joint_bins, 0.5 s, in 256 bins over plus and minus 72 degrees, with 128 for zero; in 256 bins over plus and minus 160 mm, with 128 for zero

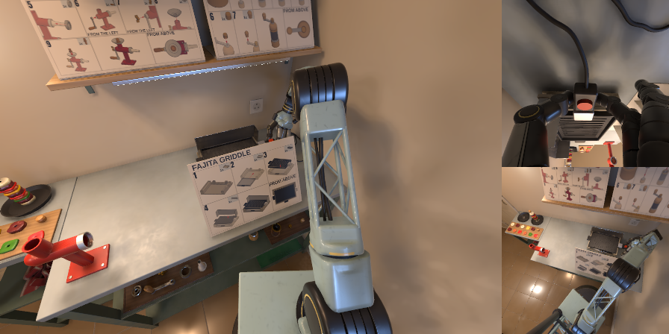R joints -7 45 -16 75 33 78 141, 813 64 80, -18 37 -91, -93 -37 3, 33, tips 0 -30 175, 30 95 176, 0 26 177, -30 95 176. Torso joints 410. Base. Camera 21 201 702, 69 -2 -72, -3 -100 0

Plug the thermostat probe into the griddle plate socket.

128 128 128 128 128 128 128 30 128 128 128 128 128 128 128 128 128 128 128 128 128 128 128 128
